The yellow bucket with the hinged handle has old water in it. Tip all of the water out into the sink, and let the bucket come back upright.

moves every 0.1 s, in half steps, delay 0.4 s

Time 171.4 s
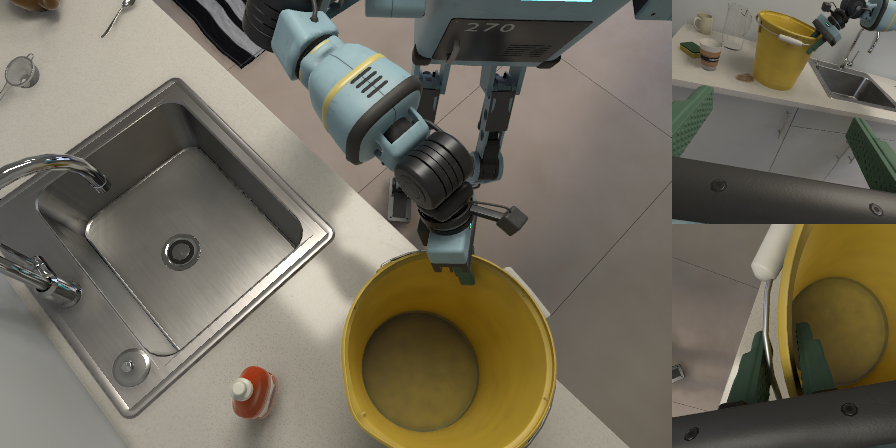C569 R546679300535587466473475407021e480629380 L691648362416514448447491584110e723700436

R500490500
R500480500e499498502
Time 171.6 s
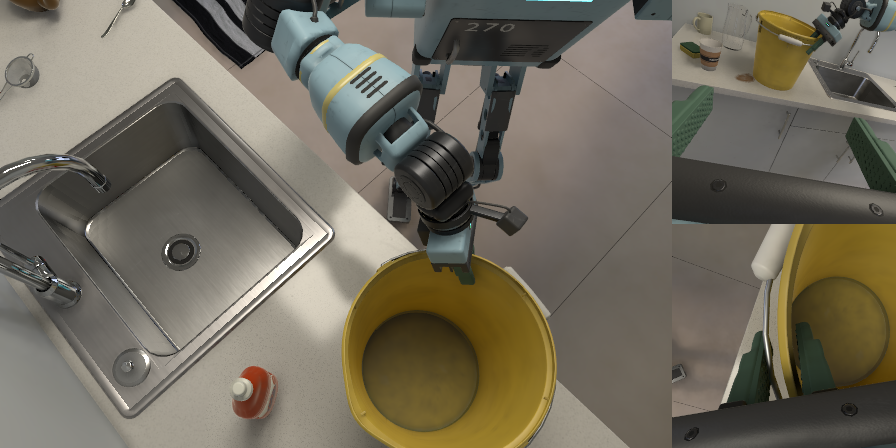C569 R546679301535587466473475407021e480629380 L691648362416513448447491584110e723700436

R500468500e499498502
R500462500e500498500
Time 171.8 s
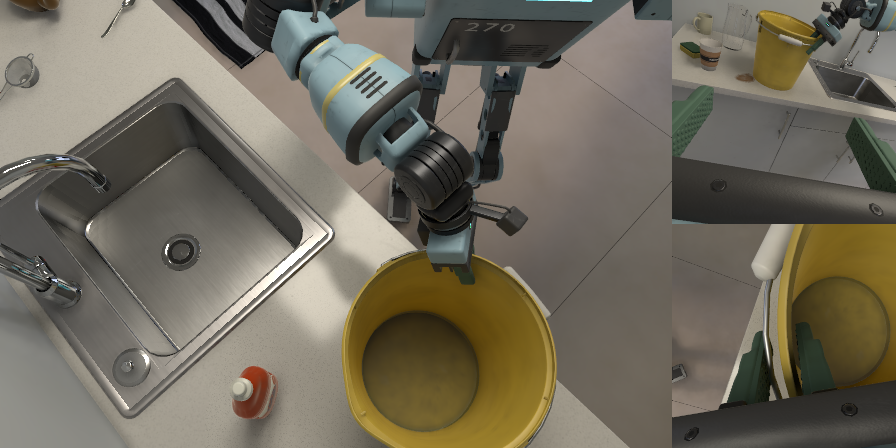C569 R546679301535587467473475407021e480629380 L691648362416513448447491584110e723700436

R499460502
R498474499492500502500
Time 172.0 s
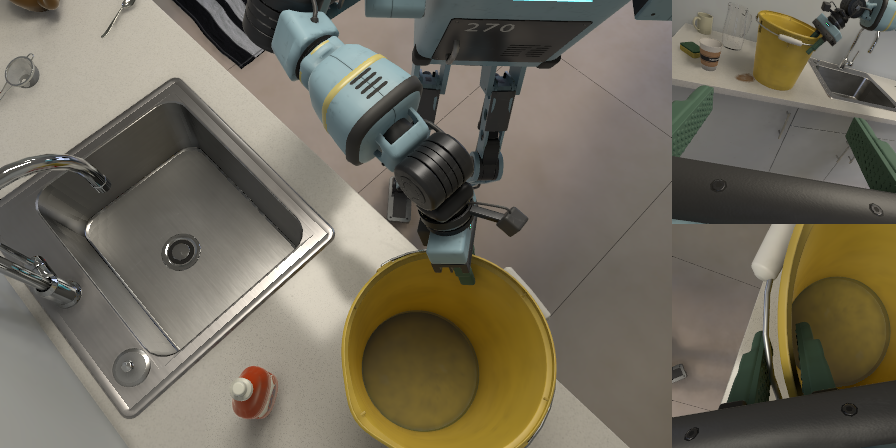C569 R546678300535588467473476407021e480629380 L691648362416514448447491584110e723700436

R499486497486500503500
hold
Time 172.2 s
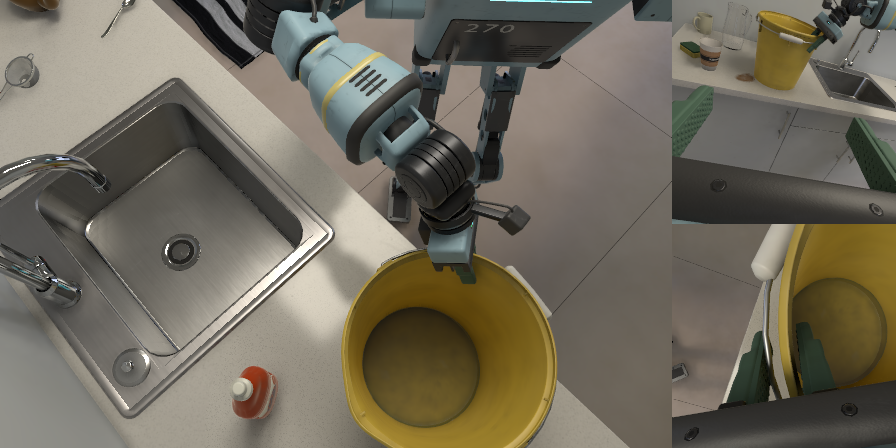C569 R546675300535588467473476407022e481629380 L691648362416514448447491584110e724700436

hold
hold
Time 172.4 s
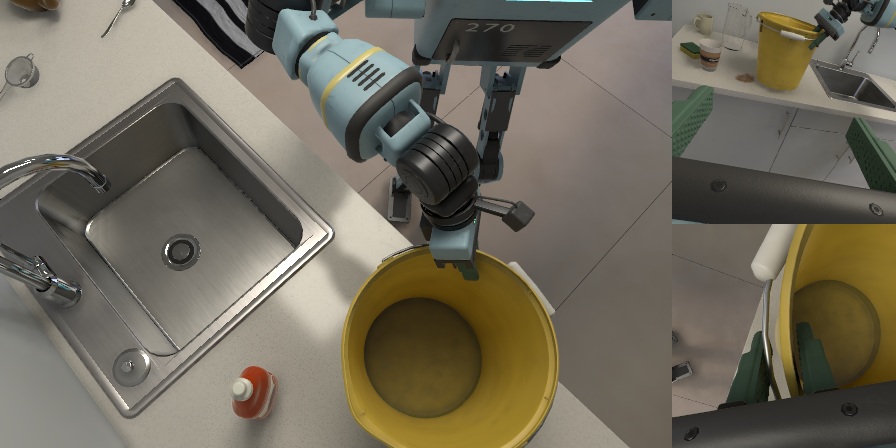C569 R546672301536588469473478406022e481628380 L691648362416513448447491584110e723700436

hold
R499490497489500503500
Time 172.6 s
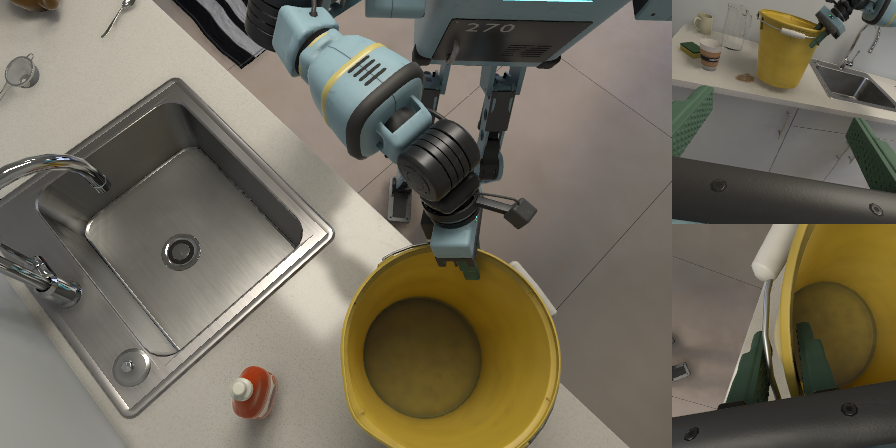C569 R547672301535587466473475407022e481628381 L691648362416514448447491584110e723700436

R499490497e494508499
Re498508496
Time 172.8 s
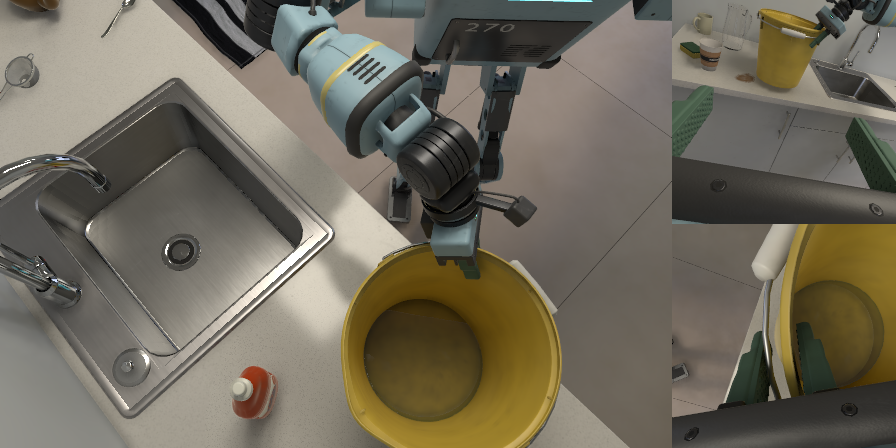C569 R546672301535588467473476407022e481628381 L691648362416514448447491584110e723700436

hold
hold
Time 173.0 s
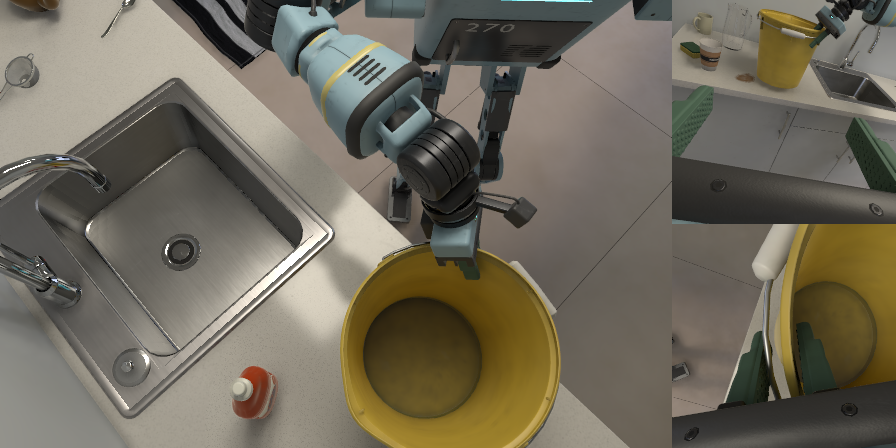C569 R547671300535587466473475407022e481628381 L691648362416514448447491584110e723700436

hold
R497482501
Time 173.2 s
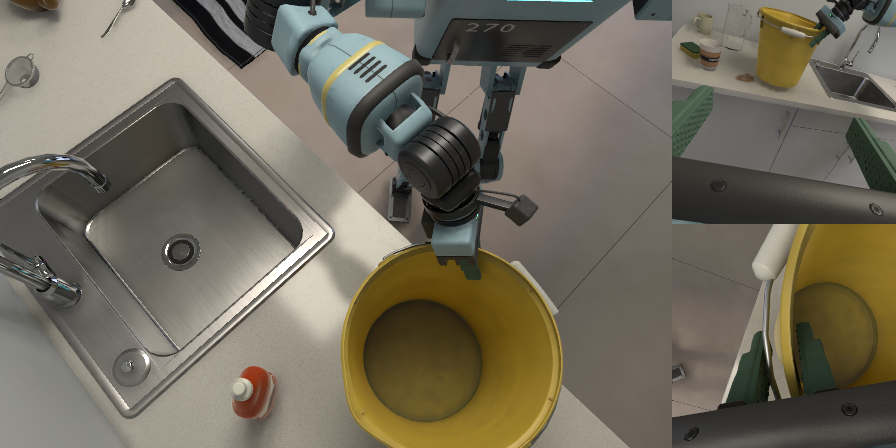C569 R547671300535587466473474407022e480630380 L691648362416514448447491584110e723700436

R496472502493502503500
R498468503495508501500e501496498
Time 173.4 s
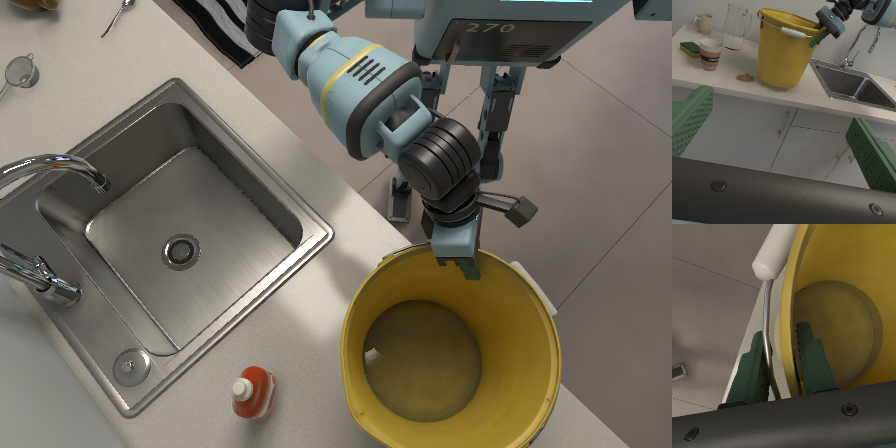C569 R547671300535588467473475407022e480630380 L691648362416514448447491584110e723700436

R499470506496512500500e498500499
R496472511498516499500
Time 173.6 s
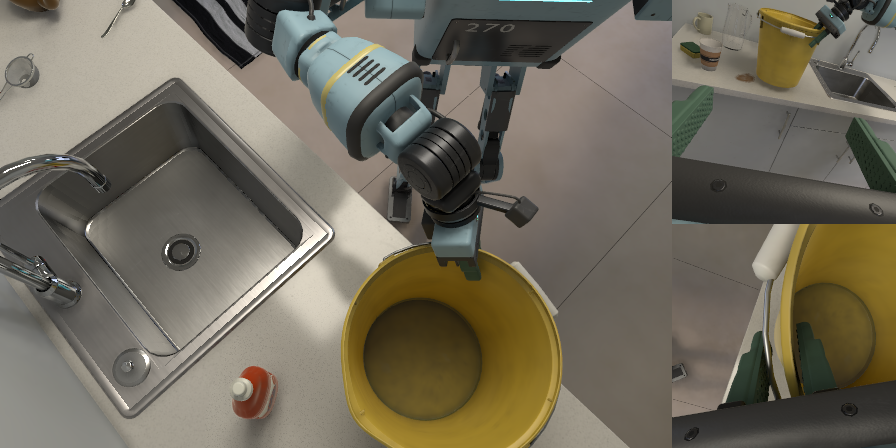C569 R547671300535587466473474407022e480629380 L691648362416514448447491584110e723700436

R494474515498522499500
R491474515498528499500
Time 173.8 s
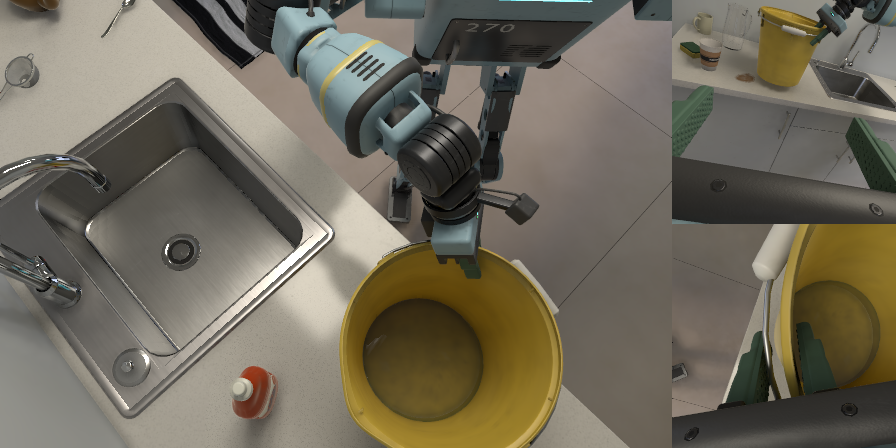C569 R546668301534588466472475407022e481629380 L691648362416514448447491584110e723700436

R488480516500532500500
R486482515500532500500
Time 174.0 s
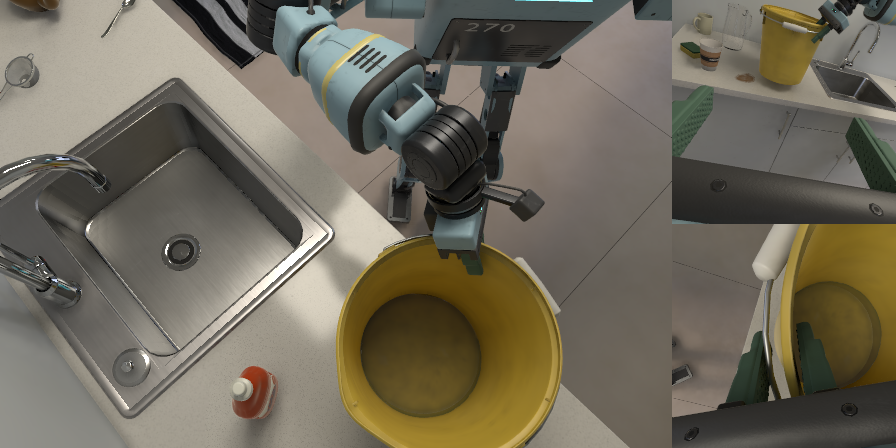C569 R546666301533588466466477409022e480629381 L691648362416514448447491584110e724701436

R484482511500534500500
R483480509501534498500
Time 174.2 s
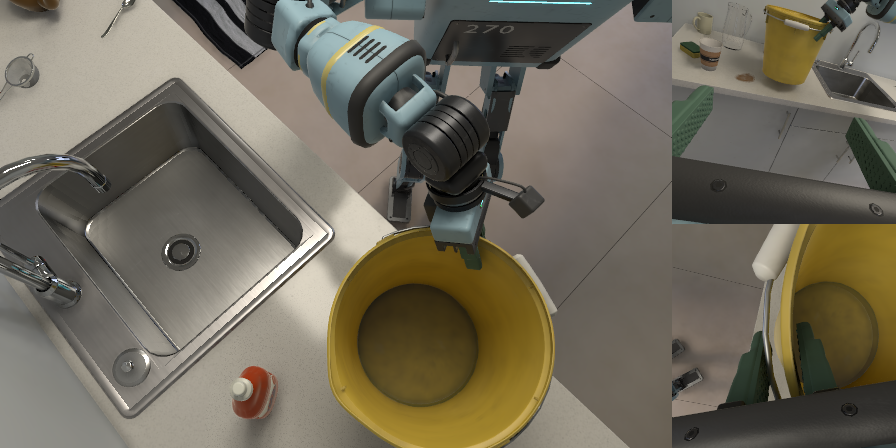C569 R546663303531588464457480412022e480626383 L691648362416514448447491584110e724700436

R481480508503532499500
R478480506502532501500e499490506
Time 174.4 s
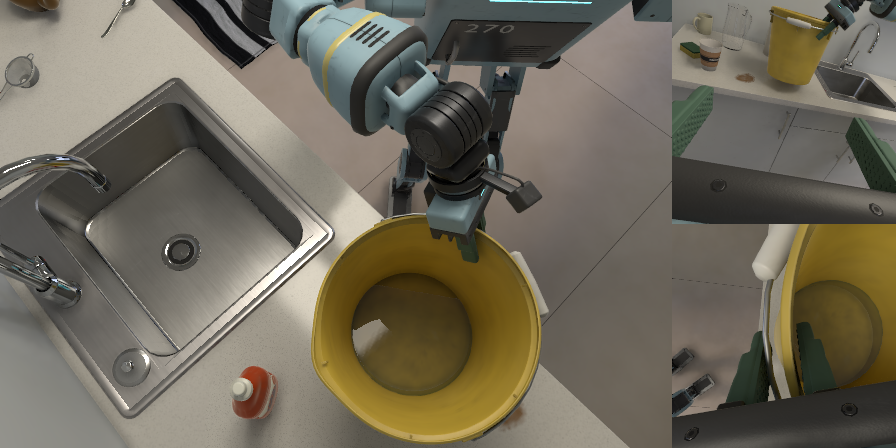C569 R544662305528589463446483418022e479624384 L691648362416514448447491584110e724700436

R475482504502534501500e499490506
R473482502501534498500e497484512
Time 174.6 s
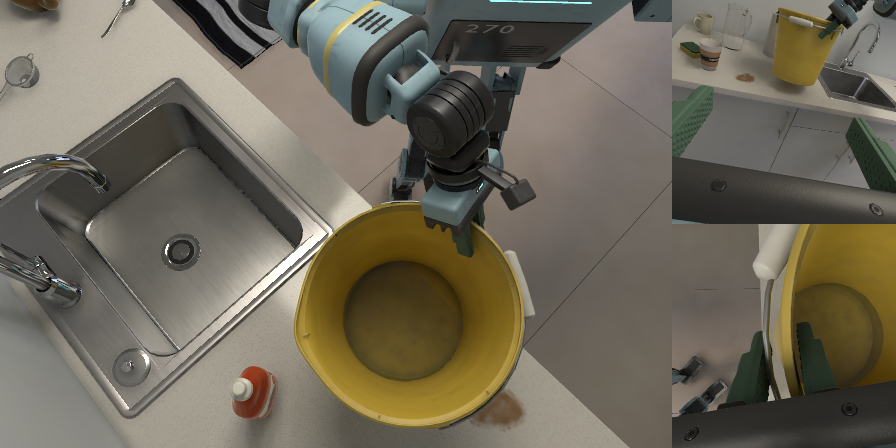C569 R543660306525589461435486425022e479622386 L691648362416514448447491584110e724700436

R472482504500534496500e496484514
R468478502500532496500e496486514
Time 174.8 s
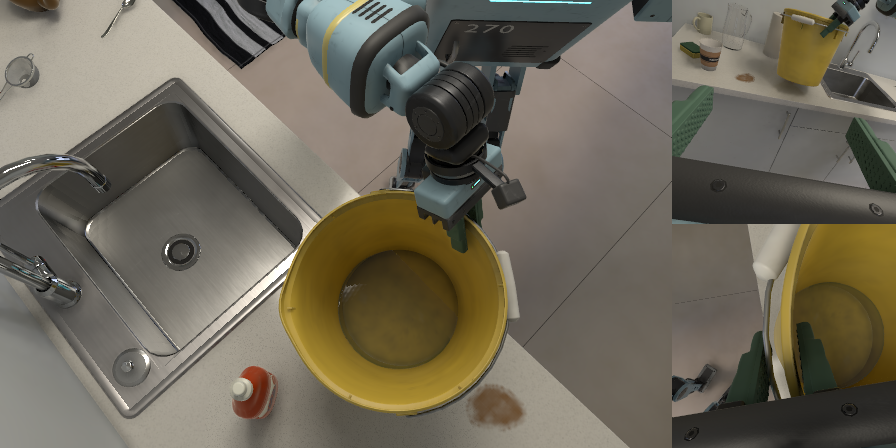C569 R541659307522589461426490434022e479621387 L691648362416513448447491584110e724700436

R463480499502532497500e497488512
R462480498502534497500e497486512
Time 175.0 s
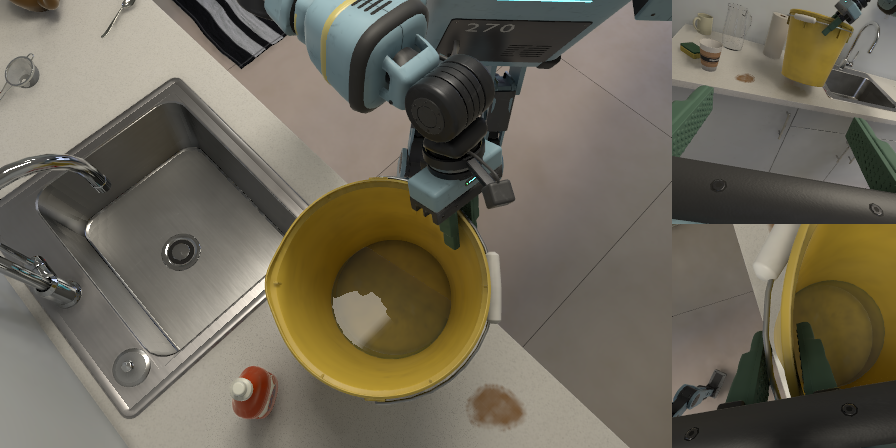C569 R538657307519590460417493445022e478620388 L691648362416514448447491584110e723700436

R459480499502534497500e494488515
R454480498501532494500e491492515
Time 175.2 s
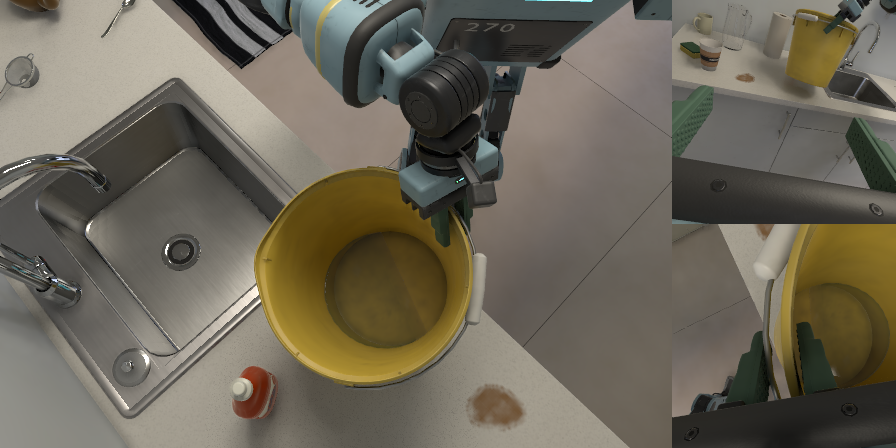C569 R535656307517590459410497456022e477619390 L691648362416514448447491584110e723700436

R453484497501532494500e488496516
R450482498500532493500e487494518
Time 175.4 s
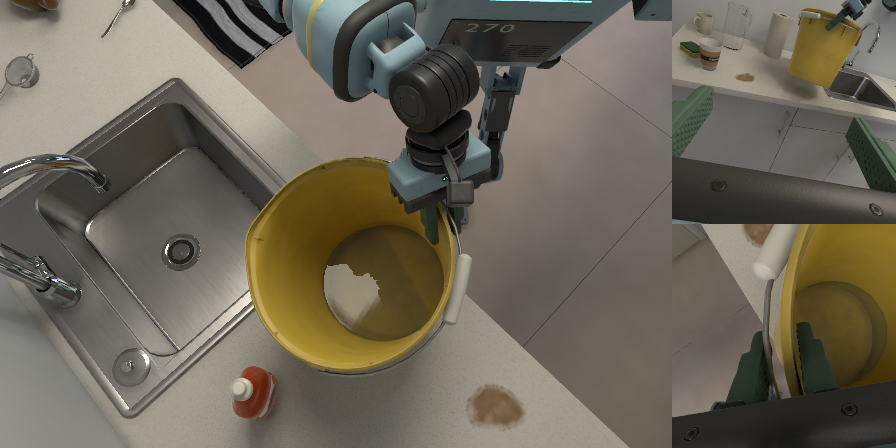C569 R530654307515590458404502471022e476618391 L691648362416513448447491584110e723700436

R447480499500532493500e483496520
R443484501501532491500e482500519
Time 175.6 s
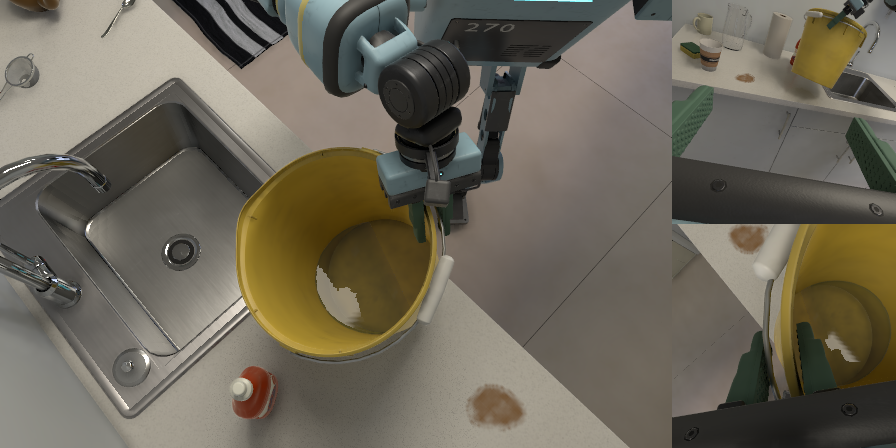C569 R526653307513590458402505481022e474618392 L691648362416514448447491584110e723700436

R441482502501532491500e482498522
R438484503499532490500e478502524
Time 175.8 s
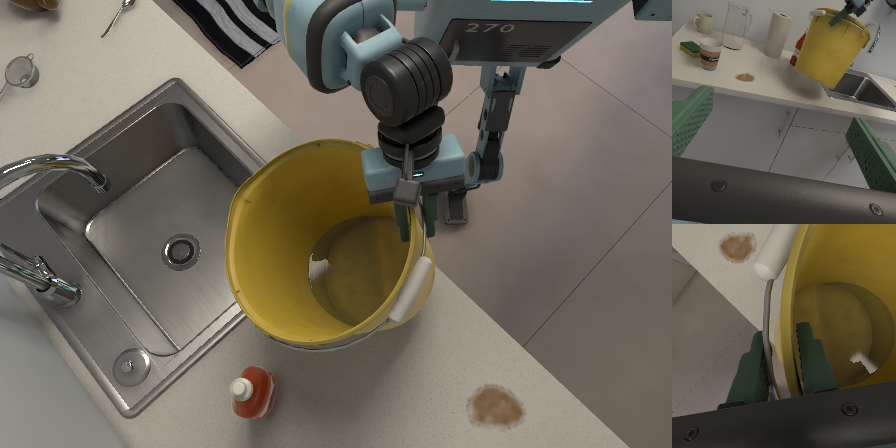C569 R521651306512589457401510493022e472618395 L691648362416514448447491584110e723700436

R435486503497532489500e476504528
R434488505496532491500e475508527
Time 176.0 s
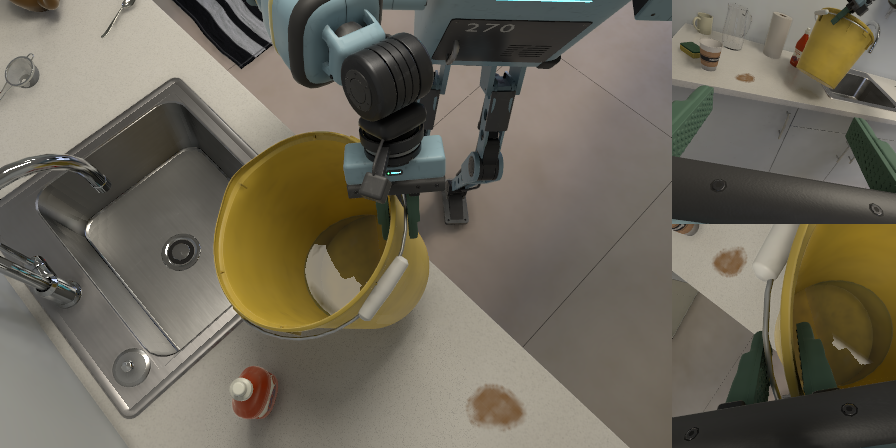C569 R515650306511589455401515506022e470618397 L691648362416513448447491584110e723700436

R433488507497532489500e474510529
R435486508496530488500e473508533
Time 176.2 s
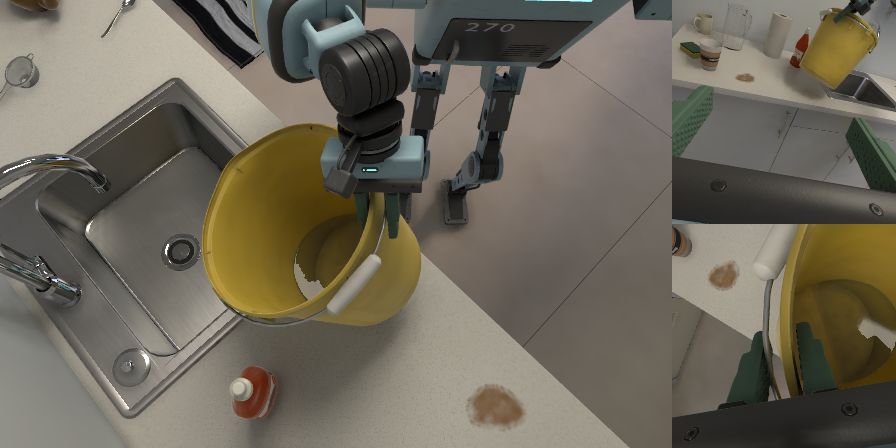C569 R508649306510588454404521519022e467619399 L691648362416514448447491584110e723700436

R434490509494528487500e471514534
R436486510490526482500e467520541
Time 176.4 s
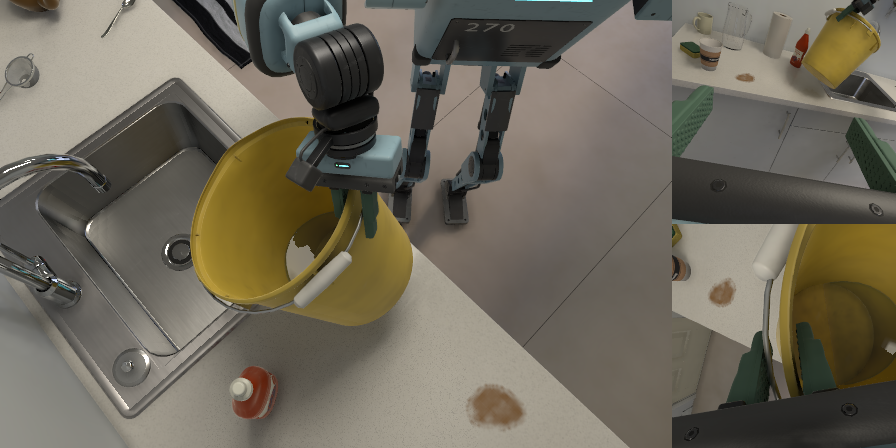C569 R501648306509587451408527530022e464620402 L691648362416514448447491584110e723700436

R443488513487524478500e464526544
R457488514484516476500e463534543
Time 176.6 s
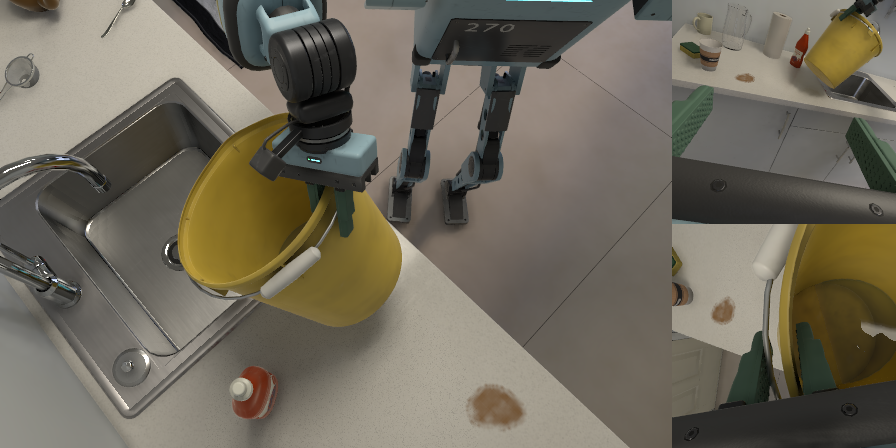C569 R493647307508585448414532541021e461622406 L691648362416514448447491584110e723700436

R470488515483508474500e463542543
R476492516483504474500e465546542
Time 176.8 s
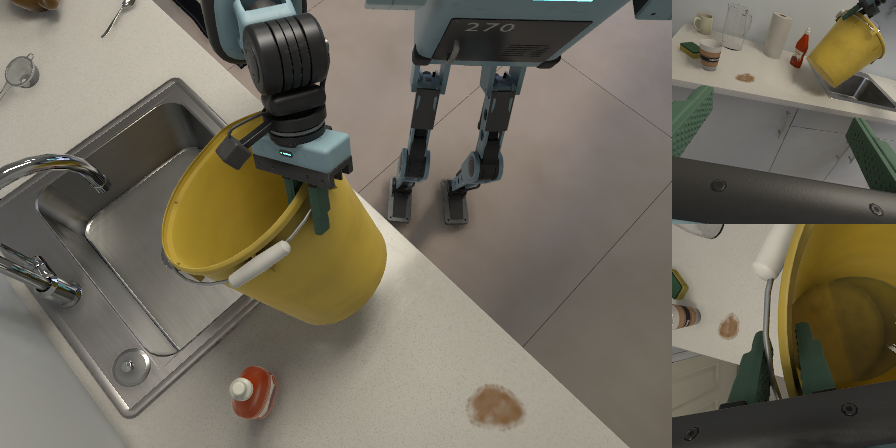C569 R486646308507583444422539548020e457624410 L691648362416513448447491584110e723700436

R480494518483502474500e468548542
R480494518484500476500e473546542
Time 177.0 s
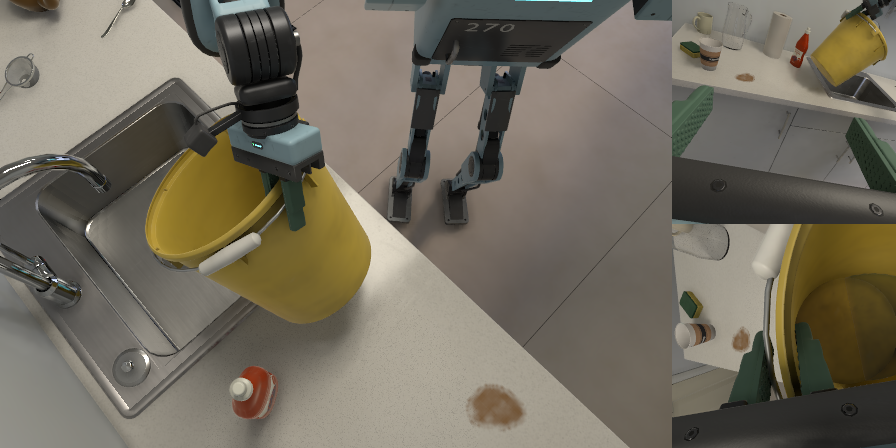C569 R479646309511576436431552551020e453628415 L691648362416514448447491584110e723700436

R479500520485500479500e476546540
R479504520486500480500e479546539
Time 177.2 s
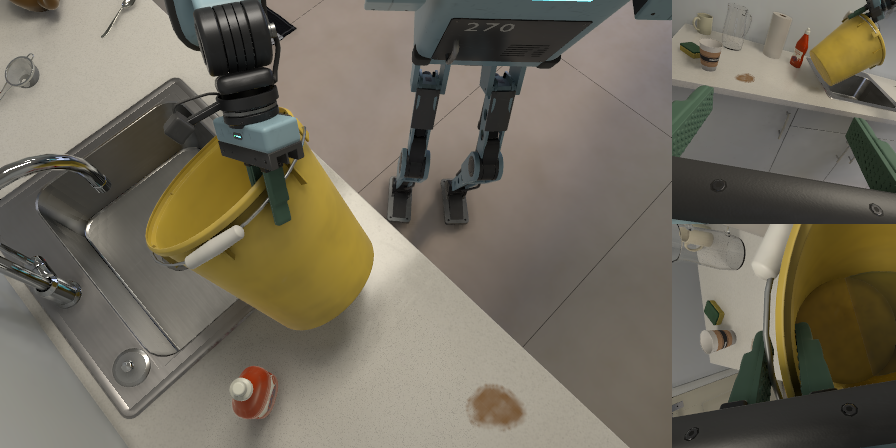C569 R477645310516572432437560549020e449634419 L691648362416514448447491584110e723700436

R479504520489500484500e484542535
R480506518490500485500e487538534
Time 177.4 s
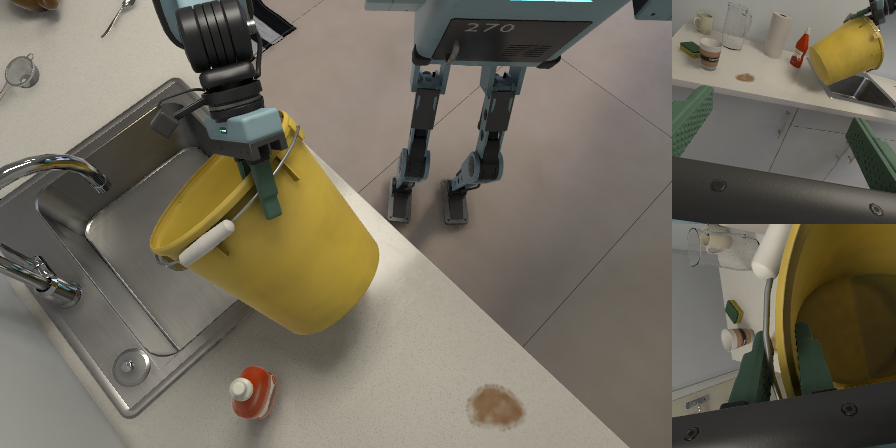C569 R474645312524563426445571543020e446639424 L691648362416514448447491584110e723700436

R481508517489500484500e489538531
R484504516489500484500
